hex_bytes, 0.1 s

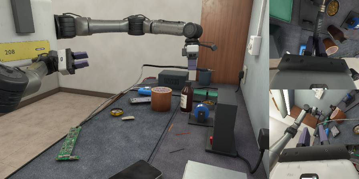R -207 134 837, 99 -13 8, 16 77 -62, 29. L 275 200 961, 0 98 -20, -25 -19 -95, 12. Base. Camera 1117, 0 30 95, 100 1 0

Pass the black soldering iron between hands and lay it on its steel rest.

800800800800800800AFA8617D28907E583D84FED4800800800
